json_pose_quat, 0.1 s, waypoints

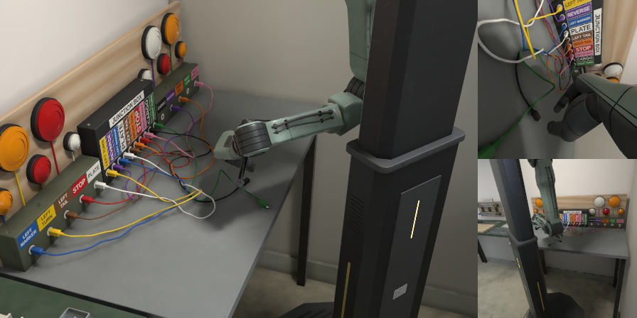R 260 179 64, 23 -60 -77, 94 35 0, 11, tips 20 35 149, 21 77 150, 7 53 90, -13 49 79. Base. Camera -790 863 880, 71 -45 -54, -54 -84 -1
{"arm": {"position": [0.260, 0.179, 0.064], "rotation": [0.281, 0.535, 0.773, -0.195], "gripper": 0.011, "thumb": [0.020, 0.035, 0.149], "index": [0.021, 0.077, 0.150], "middle": [0.007, 0.053, 0.090], "ring": [-0.013, 0.049, 0.079]}, "base": [0.000, 0.000, 0.000]}

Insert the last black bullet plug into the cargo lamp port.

{"arm": {"position": [0.257, 0.180, 0.036], "rotation": [0.281, 0.532, 0.775, -0.193], "thumb": [0.020, 0.036, 0.149]}, "base": [0.000, 0.000, -0.001]}
